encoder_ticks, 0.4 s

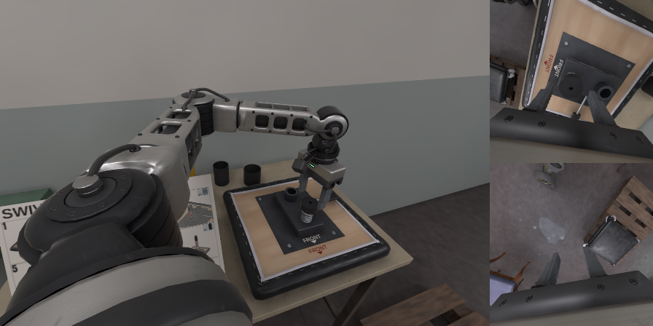R joints 83 96 -80 115 -88 92 -101, 319 -445 946, 0 0 -100, 86 51 0, 44. L joints 92 62 -95 100 -89 87 -148, 447 311 920, 0 0 -100, 11 99 0, 64. Torso joints 384. Base. Head 58 33. Camera 87 76 1278, 44 71 -54, 85 -53 0
2990,3137,1139,3353,1045,3098,895,44,3096,2751,973,3189,1031,3037,365,64,384,0,0,2048,2711,2422

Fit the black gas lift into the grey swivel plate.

2990,3137,1139,3353,1045,3098,895,44,3187,2805,1038,3243,1102,3173,372,64,384,0,0,2048,2710,2422
